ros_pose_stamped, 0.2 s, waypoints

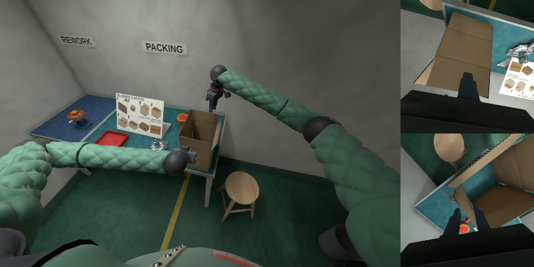R 861 -7 348, -5 9 -99, -85 52 9, 30. L 593 100 270, 76 -13 -64, 16 99 0, 0. Base. Head 5 46. Camera 147 9 876, 69 6 -72, 8 -100 0
right_pose: {position: {x: 0.8610, y: -0.0067, z: 0.3476}, orientation: {x: -0.489, y: 0.871, z: 0.051, w: 0.002}}
right_gripper: {position: 0.0300}
left_pose: {position: {x: 0.5926, y: 0.1003, z: 0.2699}, orientation: {x: 0.074, y: 0.903, z: -0.036, w: 0.421}}
left_gripper: {position: 0.0000}
base: {forward: 0.0000, left: 0.0000, turn_left: 0.000}
head: {pan: 0.082, tilt: 0.799}

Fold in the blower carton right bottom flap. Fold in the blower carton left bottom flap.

right_pose: {position: {x: 0.8828, y: 0.0026, z: 0.3499}, orientation: {x: -0.560, y: 0.828, z: 0.030, w: 0.002}}
left_pose: {position: {x: 0.5925, y: 0.1002, z: 0.2702}, orientation: {x: 0.074, y: 0.903, z: -0.036, w: 0.421}}
base: {forward: 0.0000, left: -0.0001, turn_left: 0.001}
